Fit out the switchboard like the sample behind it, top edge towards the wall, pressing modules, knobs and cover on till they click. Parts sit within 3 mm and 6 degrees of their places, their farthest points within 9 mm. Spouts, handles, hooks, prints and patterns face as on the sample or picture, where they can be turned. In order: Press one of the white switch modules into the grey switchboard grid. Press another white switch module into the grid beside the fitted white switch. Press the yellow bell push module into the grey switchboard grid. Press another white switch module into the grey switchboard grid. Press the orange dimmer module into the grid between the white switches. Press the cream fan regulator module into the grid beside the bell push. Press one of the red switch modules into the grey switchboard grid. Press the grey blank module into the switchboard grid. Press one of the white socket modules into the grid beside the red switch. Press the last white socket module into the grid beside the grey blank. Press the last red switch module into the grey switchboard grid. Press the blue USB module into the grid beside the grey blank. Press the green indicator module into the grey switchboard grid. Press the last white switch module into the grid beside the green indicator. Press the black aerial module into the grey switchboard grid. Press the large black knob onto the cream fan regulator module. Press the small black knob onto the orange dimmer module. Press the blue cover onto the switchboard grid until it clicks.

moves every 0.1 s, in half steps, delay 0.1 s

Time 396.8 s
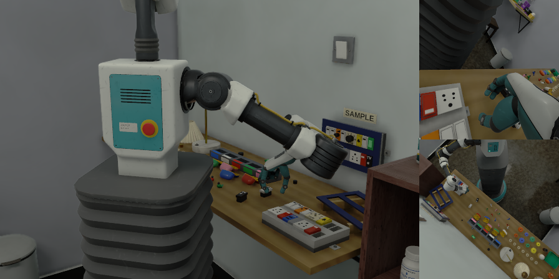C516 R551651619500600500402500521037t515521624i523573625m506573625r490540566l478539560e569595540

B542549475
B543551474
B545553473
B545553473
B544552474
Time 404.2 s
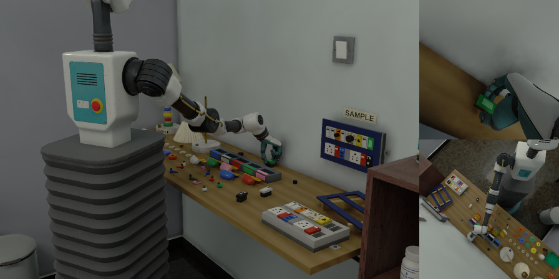C516 R564667745499600500586501550028t515525624i523569625m506568625r490540566l478539560e491603673

Rt500503500
Rt500503500i500496500m500495500
Rt500504500i500496500m500495500
Rt500499500m500501500
Rt500503499i500500499m500499499
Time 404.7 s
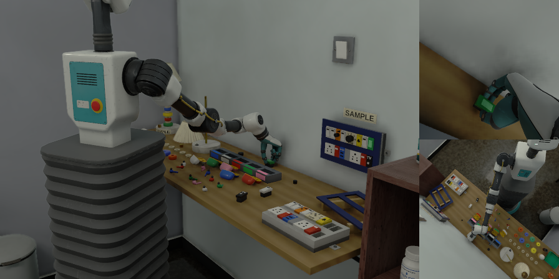C516 R564667745500600500586500550021t515527625i524564625m506562626r490540566l478539560e491603673

Rt500509498i500498499m500496498r500501498l501500498
Rt501515496i499496498m499493497r500500497
R498486499i499494499l501501497
R498468499m499493497r500500497
R498446499t501513497r500500497l501500497
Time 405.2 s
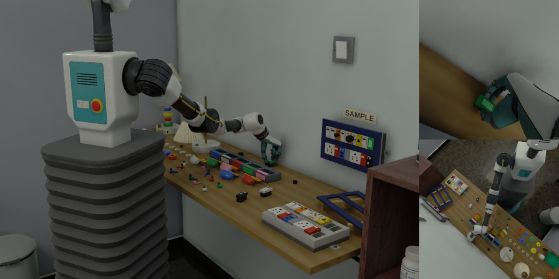C516 R564666745499600500586500551019t515529624i523564625m506563625r490540563l479539557e491603673

R497428497r500500497l500500498
R510428476499508498500r500500497l500500498
R530442441499522498500r500500497l500500498
R549464411500532500500
R558478399500534500500r500501497l500501498
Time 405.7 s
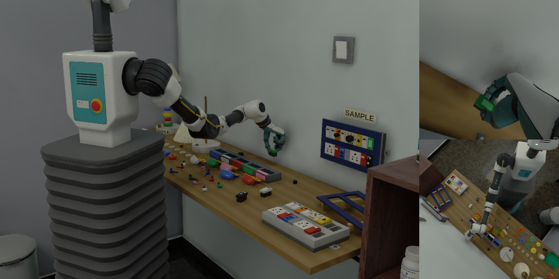C516 R568652737500600500591500542019t515529624i523564625m506563625r490540559l479540554e491608668

R544488422500528500500
R522494460
R502496491i499493498r499501499l500501499
hold
hold
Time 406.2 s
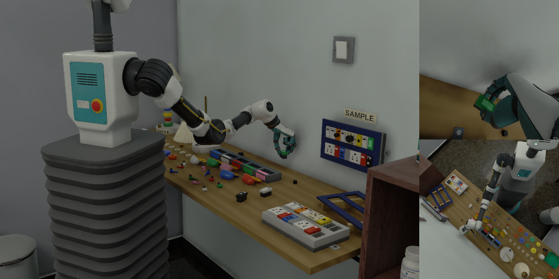C516 R576650725500600500596500527019t515529624i523564625m506563625r490541557l478541552e496611660

Rt500513496m500493498r500502499l500501499 B500500499
B500501493
B501503480
B502505465
R496494499 B503507452
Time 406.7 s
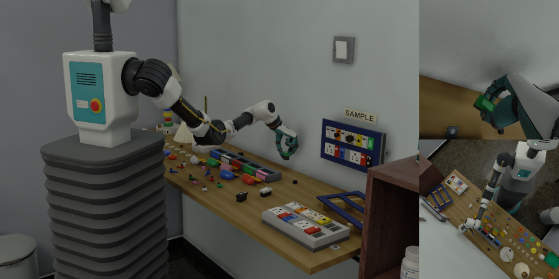C516 R579650719500600500597500524019t515529624i523564625m506563625r490543556l478542551e496611658

B504508441
B505509433
B505510428
B504510425
B504510427
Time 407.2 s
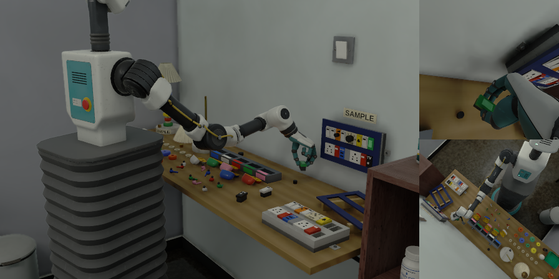C516 R591650681500600500600500500019t515529624i523564625m506563626r490543556l478542551e496611643

B504509430
B504508437
B504507447
B503506461
B501504474
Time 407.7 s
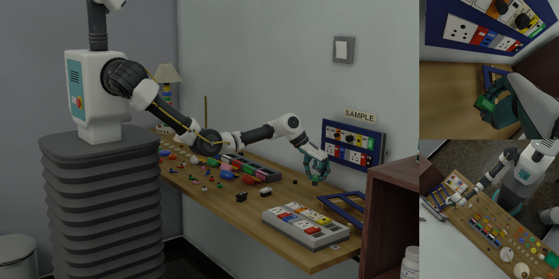C516 R594650643500600500597500477019t515529624i523564625m506563626r490543556l478542551e493611626

hold
hold
hold
hold
hold
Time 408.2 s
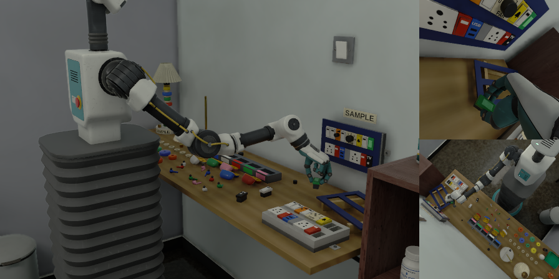C516 R593650637500600500597500474019t515529624i523564625m506563626r490543556l478542551e491611623

hold
hold
hold
hold
R498496478500508500500
R498496452500516500500
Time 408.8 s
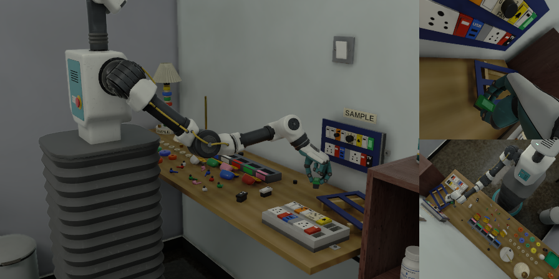C516 R593650638500600500597500474019t515529624i523564625m506563626r490543556l478542551e491611623

R500496421500524500500
R498496401500530500500t502512497m500492497
R498496388500534500500
R500496387500536500500
R501496389500536500500
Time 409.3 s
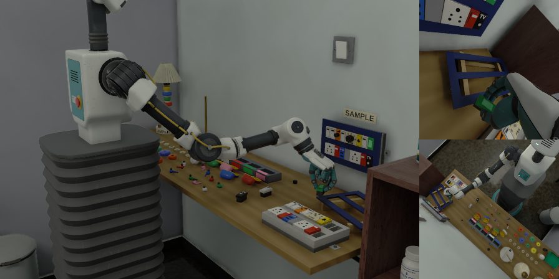C516 R593650617500600500589500454019t515529624i523563625m506562625r490543556l478542551e492612613

R499494390500536500500
R498496388498536501500
R498496388498536501500
R498500394500534500500
R499504404499532498500
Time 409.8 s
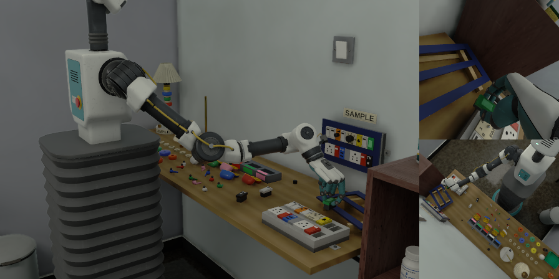C516 R594650589500600500570500429019t516528624i523563625m506562625r490543556l478542551e495608601

R499516425499524498500
R499526446500518500500
R496520472
R495504491
R496496499498500499500
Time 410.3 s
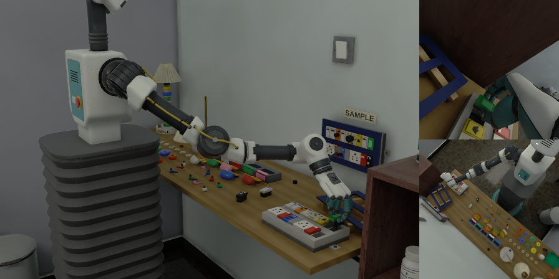C516 R594655571500600501555501416019t516528624i523563625m506562625r490543556l478542551e499603597

Rt500513497m500493497
hold
hold
R496496499500498500500
R493498496500496500500
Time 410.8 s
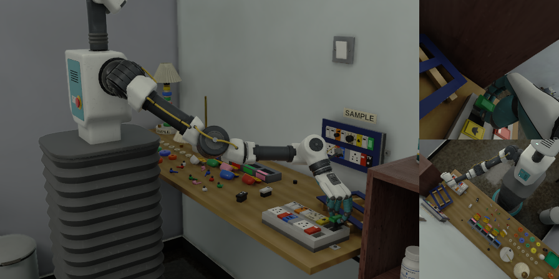C516 R594655571500600500555500416019t515528624i523563625m507562625r490543556l478542551e499603597

R491502492500494500500
R489504493500492500500
R493504498
R496506499
R497508503
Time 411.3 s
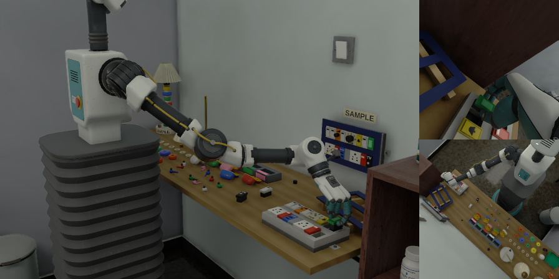C516 R593657570500600500559500419019t515528624i523563625m507562625r490543556l478542551e497605595

R497508503
R496508501
R496508501
hold
R496496501
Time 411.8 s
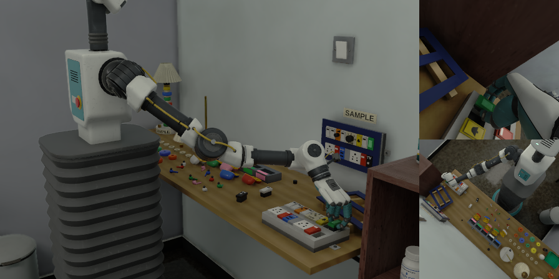C516 R594660570500600500559500419019t515528624i523563625m507562625r490543556l478542551e498604596

hold
hold
hold
R496494499
hold
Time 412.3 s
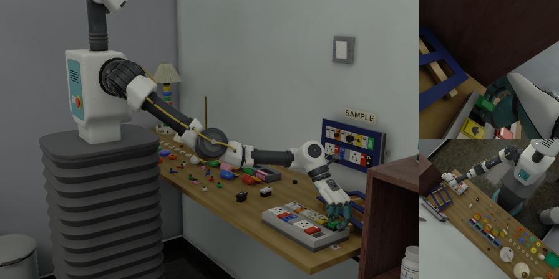C516 R594660570500600500559500419019t515528624i523563625m507562625r490543556l478542551e498604596

Rt501512497i500496499m499495498
Rt500505499i500498499m500498499
Rt500499500i500501500m500501500
Rt500497500i500503500m500503500
Rt500496500i500505500m500505500
Rt500496500i500505500m500507500r500498504l501498502
Rt500498500m500505500r500499503l500499502
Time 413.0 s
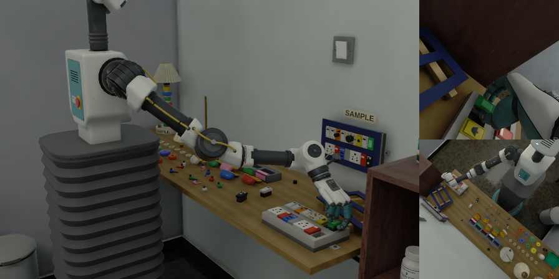C516 R594660570500600500559500419025t515525625i523566625m507565625r490543556l478542551e498604596

Rr500498507l500499504
R494494502t500501500r500500504l500499503
R494476502r500500504l501498504
R494456502r500500502l501498503
R488456508507500504500r500500502l501499504
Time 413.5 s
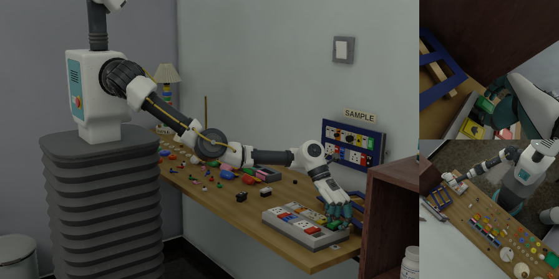C516 R593658570500600500559500419031t515523625i523569625m507570625r490541562l478540556e497605595

R475476516516500512500r500500502l500500502
R472490517517500514500r500500502l500500502
R477496515514500511500r500499501
R486500510r500499501
R493504504
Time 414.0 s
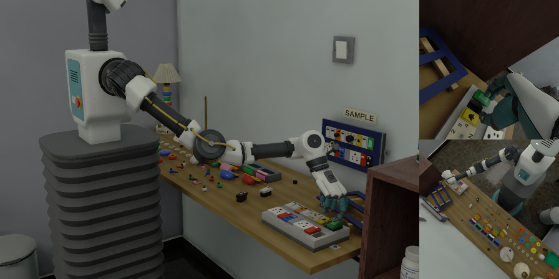C516 R589653573493599510558512420031t515524625i523569625m507570625r490541565l478539559e496605591

R496512501
R496518499
R496522501
R494528502i500502501
R496530501i501503501
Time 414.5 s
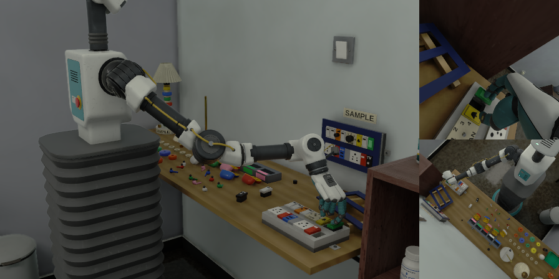C516 R589657573492599511558513420030t515524625i523567625m507570625r490540566l478539560e496605592

R494536502
R493534504i501505502
Ri501507503m500503502
Ri501509503m500504502
Ri501510503m500505502
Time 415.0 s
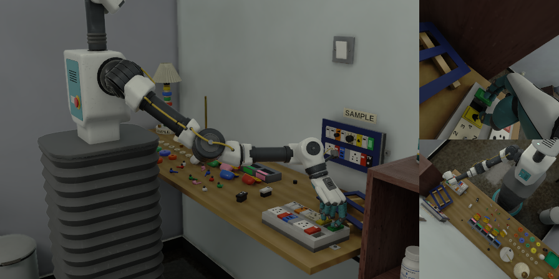C516 R589659573495599510558511420027t515524625i523565624m506567624r490540566l478539560e497605593

Ri501511502
R492522507t500492500i502521502m499515502
R491502505t500485500i501530501m499524502
R493486504i502534500m499527501
R496480499i501531498m500523500
R495472510500496500500i500505499m501505499
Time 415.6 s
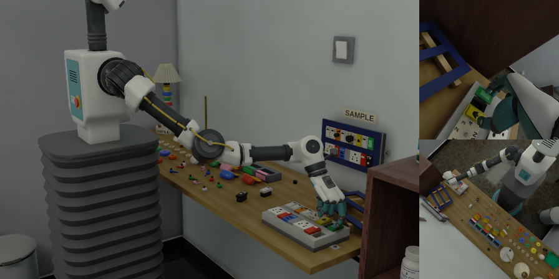C516 R588658574493599510558513420061t515512625i524589626m505587626r490540566l478539560e496605592

R482464530499484496500i499490501m501493500
R469464557498470494500i499486501m501490500
R455474582500456494500i500490501
R448486601502444493500m500497500
R448494607502440493500i500498500
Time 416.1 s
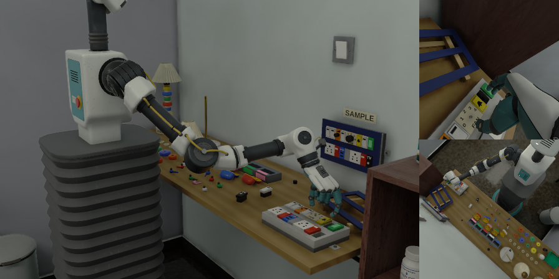C516 R584651583494599508573510432063t515509625i523587625m507586625r490540566l478539560e488612586

R449498611502438493500
R449500611501440496500
R449498611501440496500
R449496609501440496500
R448498607501440496500
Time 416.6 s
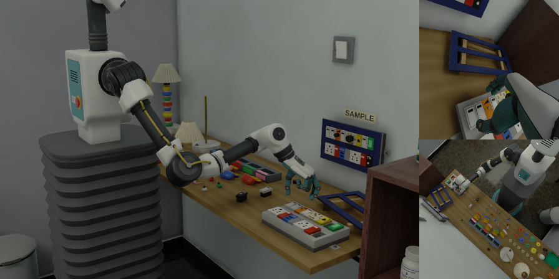C516 R571651611495600506597506478061t515509625i523585625m506585625r490540566l478539560e476621585

R449498609501438496500
R449498609501440496500
R449496609501440496500
R450498607501440496500
R453504602499444496500
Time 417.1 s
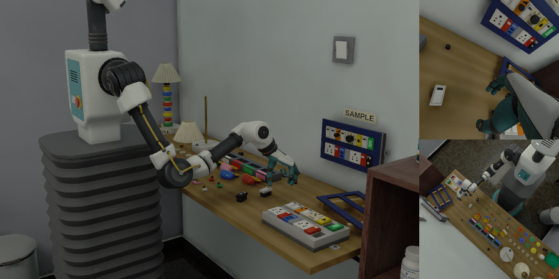C516 R559651638497600503595502530061t515509625i523585625m506585625r490540566l478539560e468629597

R458514590499452496500
R467528570499462496500
R476536547498474499500
R487528520498486499500
R495512506
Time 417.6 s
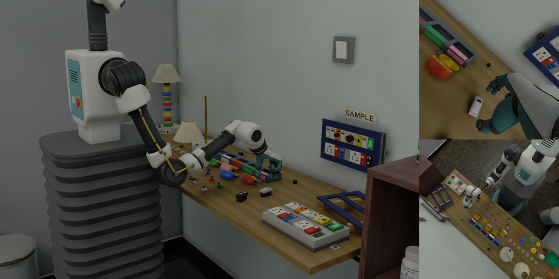C516 R550657658499600501577500564061t515509625i523585625m506585625r490540566l478539560e463632611

R498504501499500498500
hold
hold
R498496501
hold
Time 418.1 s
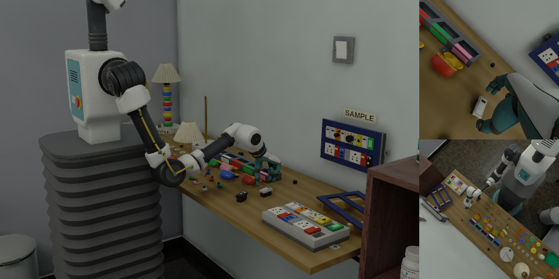C516 R549659659500600500575500566061t515509625i523585625m506585625r490540566l478539560e462632612

R498508501
R501524502500502500500
R501532502
R498528501
R498520501
R498514501
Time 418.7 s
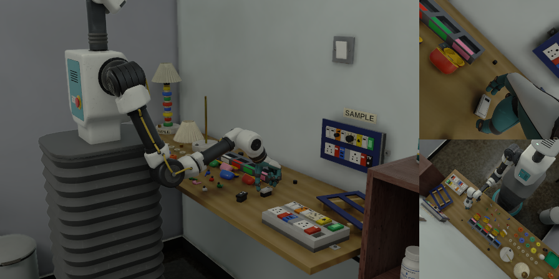C516 R550664659500600500576500565061t515509625i523585625m506585625r490540566l478539560e461633612

hold
R496500501
hold
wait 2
Rt500504500i500495500m500495500
hold
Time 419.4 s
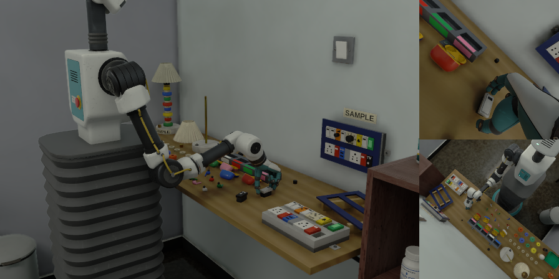C516 R550667659500600500576500565061t515509625i523585625m506585625r490540566l478539560e460633612

Ri500495500m500495500
Rt500504500i500495500m500495500
Rt500504500i500495500m500495500
Rt500504500i500495500m500495500
Rt500504500i500495500m500495500
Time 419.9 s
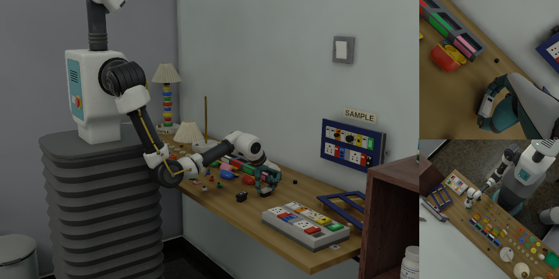C516 R550667659500600500576500565047t515515625i523576625m506577626r490540566l478539560e460633612

Rt500499500i500499500m500498500
Rt500506499i500498499m500497499
Rt501514498i500495499m500495498r500500497l501501498
Rt501521496i499492498m500492497
Ri499491499r500500497l501501497
R498490501t501520496i499490498m499490497r500500497l501500497
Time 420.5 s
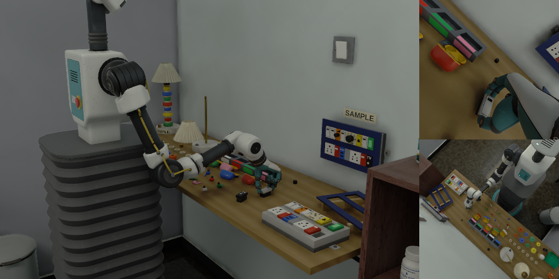C516 R550667659500600500576500565044t515516624i524575625m506575625r490540564l479539558e460633612

R498474501r500500497
R498452501t501519497r500500497l500500498
R499432502m500490498r500500497l500500498
R503428495
R512440476r500501497l500501498
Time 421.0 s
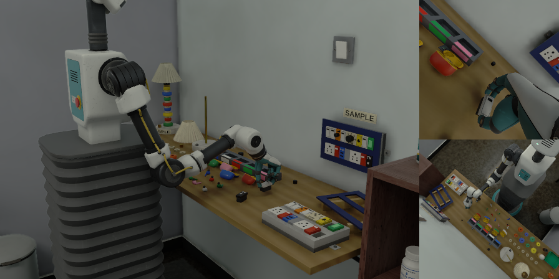C516 R550659659500600500576500565043t515516624i524574625m506575625r490540560l479540554e462632612

R522460448500502500500
R537476420500504500500
R546488403501504502500r499501499l500501498
R548494396501504502500
R548496394500506500500
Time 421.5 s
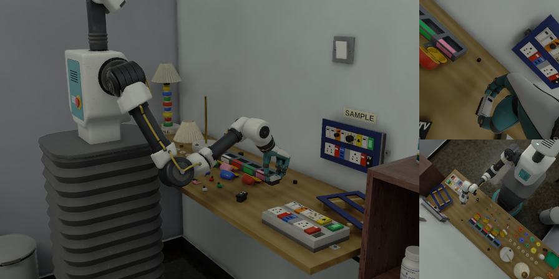C516 R557650644500600500577500563043t515516624i524574625m506575625r490541557l479541552e471627596

R547496397499506498500r500501499
R547496397499506498500
R547496398
R549496398500504500500
R548496396500506500500
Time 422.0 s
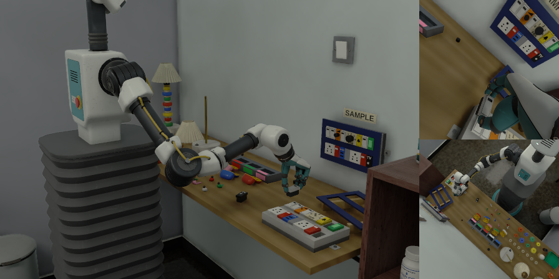C516 R570650617500600500580500560043t515516624i524574625m506575625r490542556l478541551e478614572

R548496396500506500500
R548496396499506498500
R548496400
R543500406499504498500
R538504416498504501500
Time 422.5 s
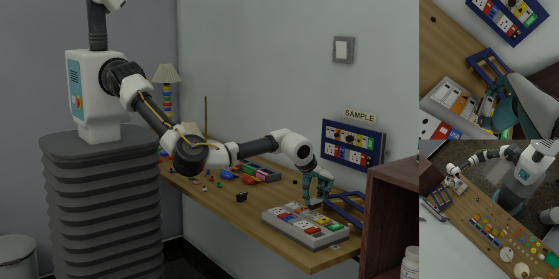C516 R583650591500600501582500557043t515516624i524574625m506575625r490542556l478541551e484602564

R529512435498504501500
R517514459
R505510482
hold
hold
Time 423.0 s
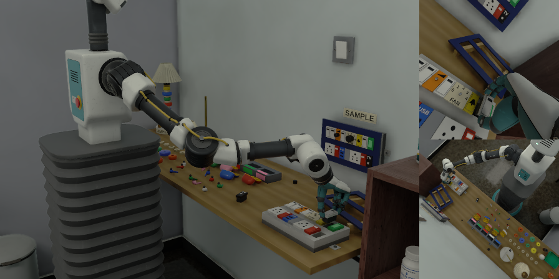C516 R590653576500600500584500555043t515516624i524574625m506575625r490542556l478541551e491598569

hold
hold
R497496503
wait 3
R497496503
R499500502500504500500
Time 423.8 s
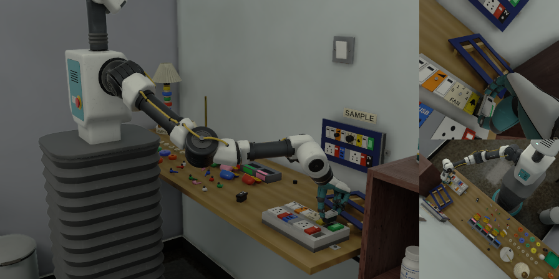C516 R590653576500600500584500555043t515516624i524574625m506575625r490542556l478541551e491598569

R499504502500506500500
R499508502
R496508501
R496508501
R496508501
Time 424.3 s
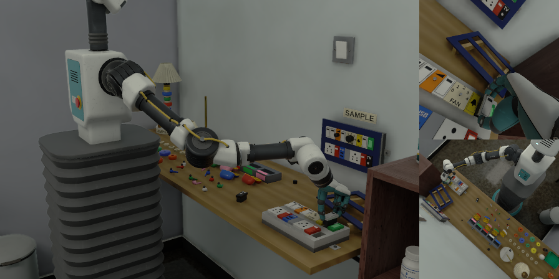C516 R590656576500600500585500552043t515516624i524574625m506575625r490542556l478541551e491599571

R497508503
R497508503
R496506501
R496506501
R494508502
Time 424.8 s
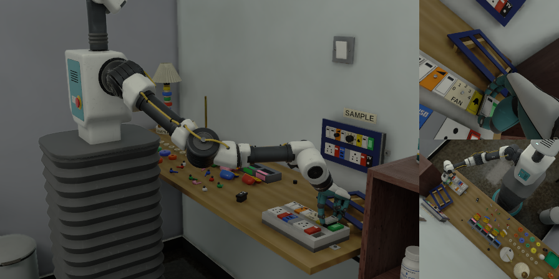C516 R590659576500600500585500552043t515516624i524574625m506575625r490542556l478541551e492600572

hold
hold
hold
R496496501500500500500
hold
hold
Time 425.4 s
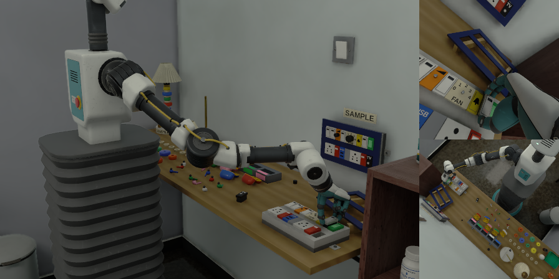C516 R590659576500600500585500552043t515516624i524574625m506574625r490542556l478541551e492600573

Rt502520496i499491499r500501500
hold
R496496501
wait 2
Rt502515498i499492499m500492498
Rt501505500i500497500m500497500
Rt500499500i500501500m500501500
Rt500497500i500503500m500503500
Rt500495500i500505500m500505500
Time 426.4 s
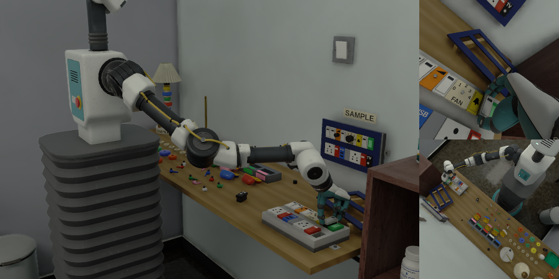C516 R590659576500600500585500552046t515515625i524575626m506576626r490543556l478541551e492600572

Rt500495500i500507500m500507500r500498503l500500503
Rt500498500i500505500m500505500r500497504l500499503
R497494503r500498507l501498506
R497490503l500499503
R496472501r500500504
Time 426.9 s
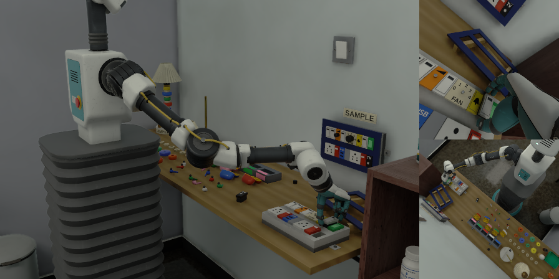C516 R590659576500600500585500552056t515511624i524582626m506583626r490540562l479540555e492600572

R499456502m500499500r500500502l500500502
R517460509505500490500r500500502
R535478519511500482500r500500502
R537492520511500482500l500500502
R526494517507500488500
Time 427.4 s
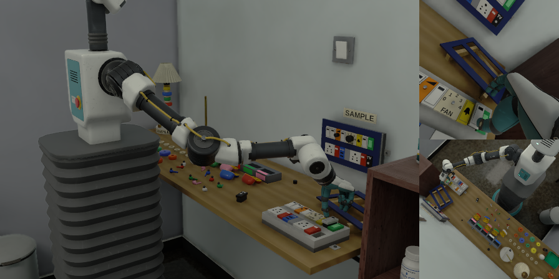C516 R595653578508600505585491552056t515511624i524582626m506582626r490540565l478540558e493598572

R511500509504500493500
R501506504l501499501
R494516502
R494524502
R494534502
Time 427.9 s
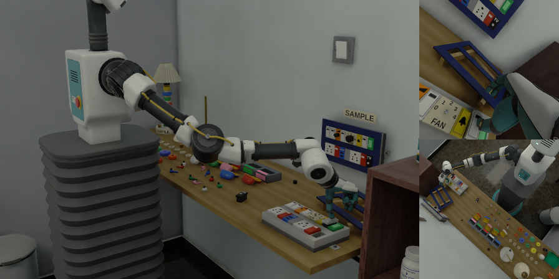C516 R599655580512599508584486552056t515511624i524582626m506582626r490540566l479539560e495597576

R496534501
R492534502
R495526504t499501500
hold
hold
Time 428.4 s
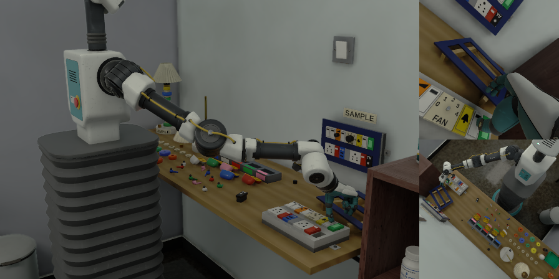C516 R599658579512599507585486552056t516511624i524582626m506582626r490540566l479539560e499595580

R495504504t498498501i500503500m500503500
R492486507t498497501
R482470518499498498500t498496501
R467458531499494498500t500498500
R455464538498492501500
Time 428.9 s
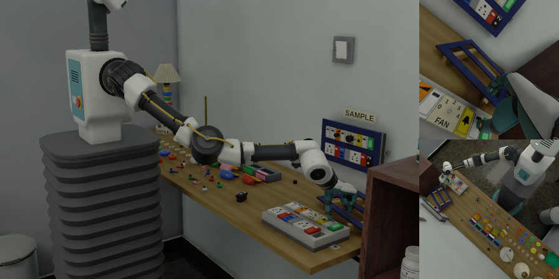C516 R597655582511599507584487553061t514508625i524585626m507584626r490540566l479539560e495599576

R452478541498494501500
R456490540498494501500
R456494540501492502500
R444494552501490502500
R430496567499490502500
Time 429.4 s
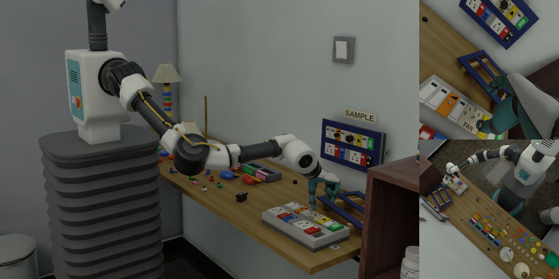C516 R586651591510599506581489558061t514508625i524585626m507585626r490540566l479539560e484602564

R418498576497488503500
R416496577497486503500
R416496577497486503500
R418496576499486502500
R419498578499486502500
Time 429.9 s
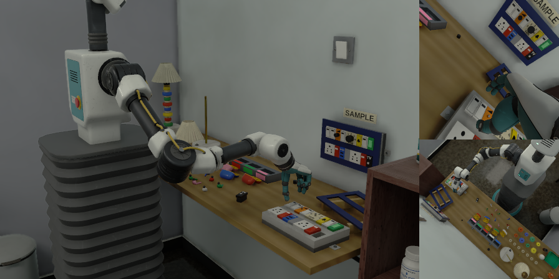C516 R566651610507600504574492567061t514508625i524585626m507585626r490540566l479539560e474605557

R419498578499486502500
R419498578497486503500
R419498578497486505500
R419498578497488505500
R421498578499488502500
